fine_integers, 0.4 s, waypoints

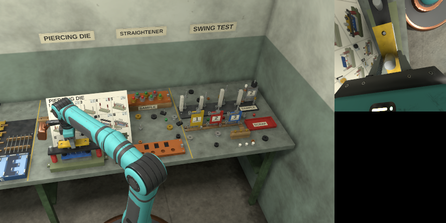R 399 259 150, 0 -3 -100, -100 -7 0, 40. Base. Camera -685 -33 1300, 74 -12 -67, -13 -99 3
39865,25928,15039,22854,-21209,302,3987,0,0,0

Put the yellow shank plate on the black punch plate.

39946,25976,14239,22857,-21218,319,2990,-3,-25,-1
